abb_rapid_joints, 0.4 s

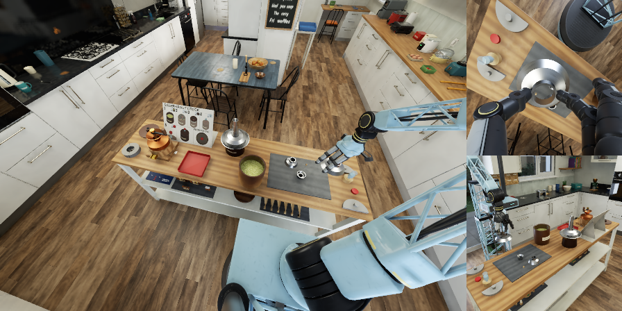R joints 57 37 45 113 -34 46 -114, 608 -219 293, -2 3 -100, -52 86 3, 44, tips 0 -35 175, 30 98 175, 0 32 178, -30 99 175. Torso joints 710. Base. Camera 12 220 993, 58 14 -80, 23 -97 0
MoveAbsJ [57.0,36.9,44.7,113.1,-34.4,45.7,-113.6], vmax, fine, tool0;
g_MoveTo 44.0;
Set_thumb [0.0,-35.3,175.5];
Set_index [30.3,98.5,175.2];
Set_middle [0.0,32.0,177.7];
Set_ring [-30.3,98.6,175.0];
Set_torso [710.5];
Set_base [0.0,0.0,0.0];

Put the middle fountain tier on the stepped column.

MoveAbsJ [50.3,33.6,45.9,112.4,-29.9,48.0,-104.3], vmax, fine, tool0;
g_MoveTo 29.2;
Set_thumb [0.0,-15.7,169.7];
Set_index [30.3,95.2,175.8];
Set_middle [0.0,2.1,167.7];
Set_ring [-30.3,97.2,175.7];
Set_base [0.1,0.0,0.0];
